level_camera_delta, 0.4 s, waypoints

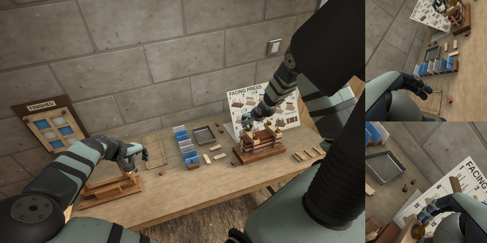R 248 610 697, -1 100 1, -22 -1 97, 19, tips 0 24 103, 20 54 105, 8 57 106, -8 34 55. L -214 506 432, 0 100 0, -44 0 -90, 41, tips 13 -12 105, 20 -66 105, 5 -66 105, -8 -34 55. Base. Camera 779, -7 61 79, 99 12 0

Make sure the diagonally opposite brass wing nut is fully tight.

R504499500499503499524t524487500i500513500m493509497r500500500 L500500499500500500501t500500500i500500500m500500500r500500500 B500500500
